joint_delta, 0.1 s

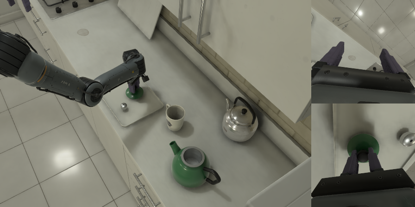R joints 25 16 0 55 -57 -73 -36, 528 -333 48, 0 0 -100, -100 9 0, 28. L joints 112 42 -120 102 -72 13 147, 499 262 361, 0 0 -100, 0 100 0, 94. Torso joints 772. Base. Camera -327 -910 1215, 55 29 -78, 47 -88 0

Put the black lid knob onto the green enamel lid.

R469464552536598457657489 L500500500500500500500500
